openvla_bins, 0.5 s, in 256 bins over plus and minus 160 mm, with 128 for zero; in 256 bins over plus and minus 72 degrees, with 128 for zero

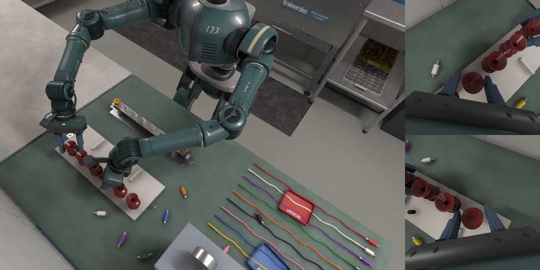R -457 51 852, -5 90 43, -100 -1 -10, 50. L -319 143 803, -58 47 67, -1 -83 56, 50. Base. Camera 834, 9 -57 -82

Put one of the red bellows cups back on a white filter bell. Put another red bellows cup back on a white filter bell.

128 128 128 128 128 128 26 128 128 128 128 129 128 24 128 128 128
